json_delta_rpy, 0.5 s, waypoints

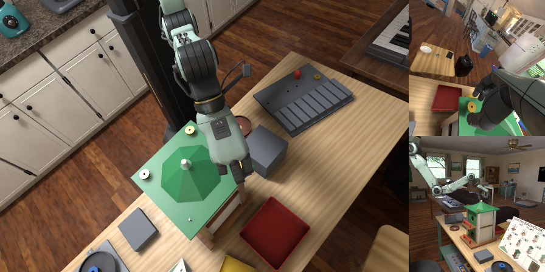R 600 -369 359, 0 0 -100, 80 -60 0, 41, tips 19 26 149, 31 86 150, 8 86 150, -13 48 79. Base. Camera 770 -559 915, -43 31 -85, 78 60 -18

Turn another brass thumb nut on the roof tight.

{"arm": {"position": {"x": 1.7, "y": 0.7, "z": -13.6}, "grip": 0.25, "thumb": {"thumb_x": 0.6, "thumb_y": 9.6, "thumb_z": -1.0}, "index": {"index_x": 0.0, "index_y": -5.8, "index_z": 0.0}, "middle": {"middle_x": 0.0, "middle_y": -6.4, "middle_z": -0.5}, "ring": {"ring_x": -0.1, "ring_y": 0.1, "ring_z": -0.5}}}
